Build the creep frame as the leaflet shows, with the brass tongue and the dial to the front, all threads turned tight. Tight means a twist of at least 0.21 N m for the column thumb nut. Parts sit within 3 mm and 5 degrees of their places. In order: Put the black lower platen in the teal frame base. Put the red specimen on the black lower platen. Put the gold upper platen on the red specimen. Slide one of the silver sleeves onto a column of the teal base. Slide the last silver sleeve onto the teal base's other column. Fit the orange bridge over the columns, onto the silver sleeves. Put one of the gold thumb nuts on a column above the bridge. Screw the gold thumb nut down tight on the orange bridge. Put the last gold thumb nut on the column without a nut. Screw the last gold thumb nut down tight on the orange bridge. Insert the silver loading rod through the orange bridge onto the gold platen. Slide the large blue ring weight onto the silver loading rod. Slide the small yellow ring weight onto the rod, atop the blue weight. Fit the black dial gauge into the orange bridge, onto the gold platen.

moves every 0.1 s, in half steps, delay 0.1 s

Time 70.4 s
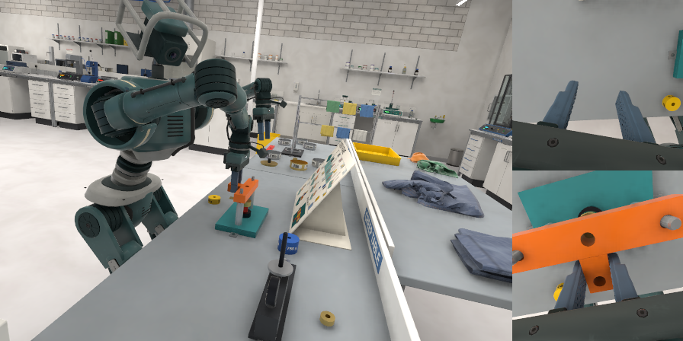C517 R493591482500600500476500403028e479507414 L517560562515599492451500413048e471527628

R500508500
R500508500
R500498500
hold
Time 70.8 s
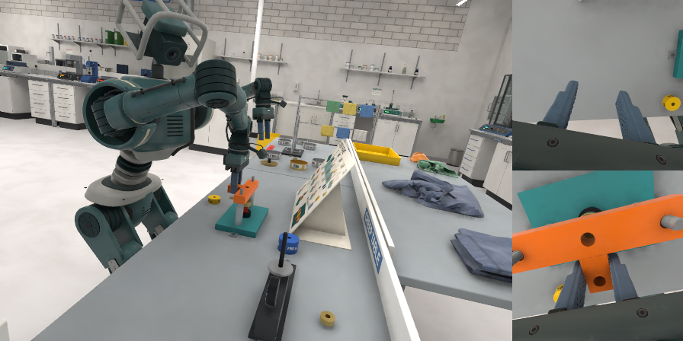C517 R493592482501600499476500403028e479507415 L517560562515599492451500413048e471527628

hold
hold
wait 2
R501500498500500500512
hold
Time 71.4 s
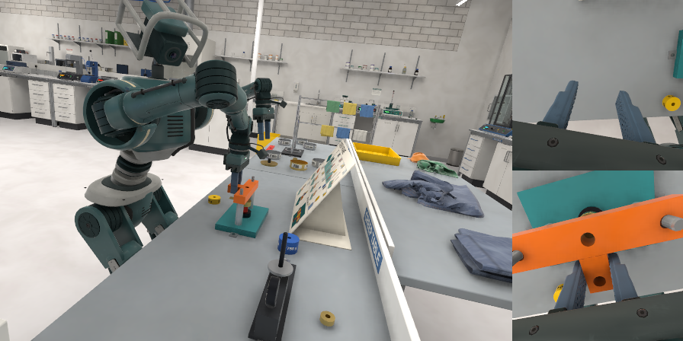C517 R493592482500600500476500403028e479507414 L517560562515599492451500413048e471527628

hold
hold
hold
hold
R498472499
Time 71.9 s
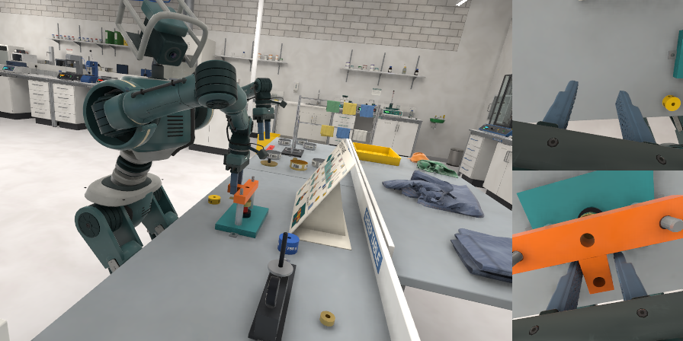C517 R493592482500600500476500403040e479507414 L517560562515599492451500413048e471527628

R498446496500498500500
R492438477500490500500
R485448450500480500503
R481476422500472500500
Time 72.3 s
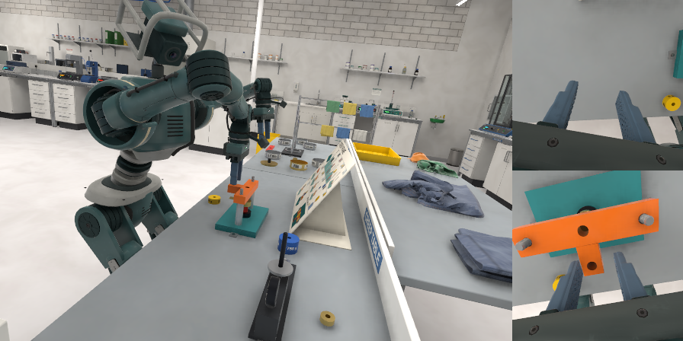C517 R492582479501600499481500402040e475503411 L517560562515599492451500413048e471527628

R476502405500466500500
R475516395499462502500
R475518395499462502500e422526415
R475520395500462500500e413528422
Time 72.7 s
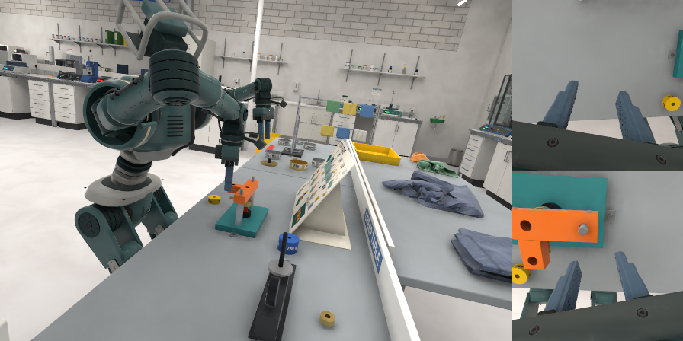C517 R487581461501600500503500400043e463506392 L517560562515599492451500413048e471527628

R478518395498462499500
R481518394497462501503
R483518393499460502500
R488518393499460502500
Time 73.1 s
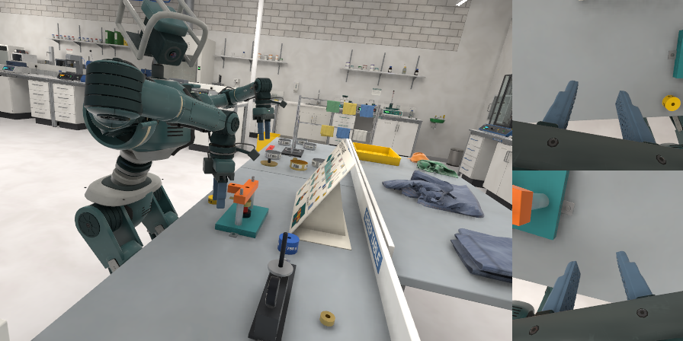C517 R482586435501600500534500406046e443513376 L517560562515599492451500413048e470527628

R492518394498462499500
R496518391498462499500
R496518391499462502500
R498518392499462502503
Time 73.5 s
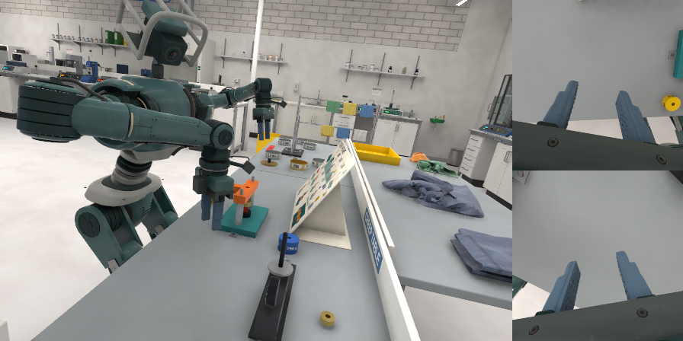C517 R481589412501600501559500419046e422523369 L517560562515599492451500413048e470527628

R502518393498462499500
R503516391498462499500
R505516392497462501500
R507516393498462499500
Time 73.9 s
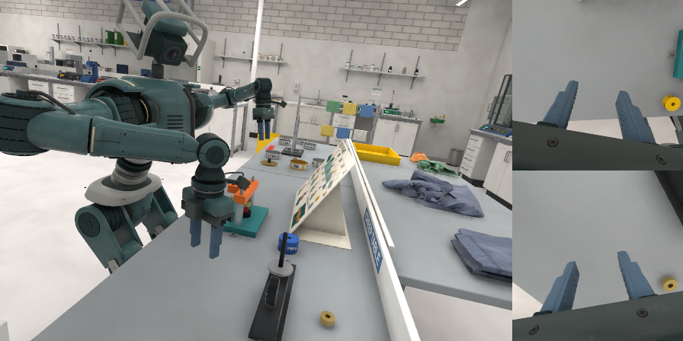C517 R481593392500600501577500436049e410529368 L517560562515599492451500413048e471527628

R508518394500462500500e496500502
R509518392500462500503e504494500
R512514396498464499500
R510514404498466499500
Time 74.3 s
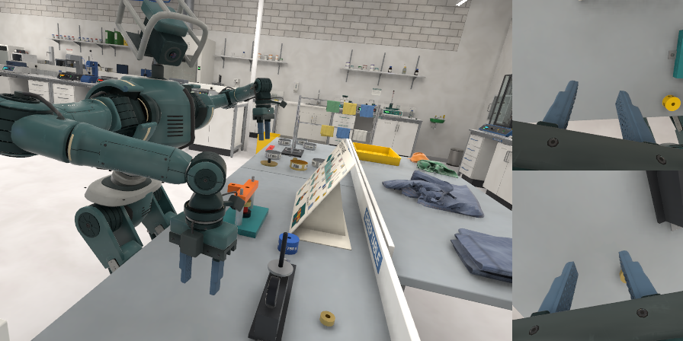C517 R483597368500600501592500460052e409530368 L517560562515599492451500413048e471527628

R510512415498470499500
R509510436498478499500
R506506457497484501500
R503502479
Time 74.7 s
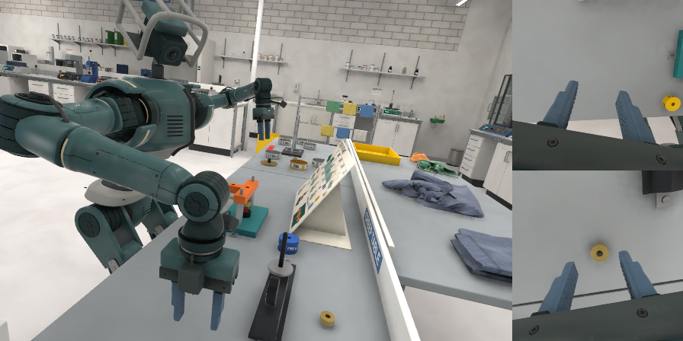C517 R486600349500600501598500481052e413529368 L517560562515599492451500413048e471527628

hold
hold
R502500501
R500504500
R498522499
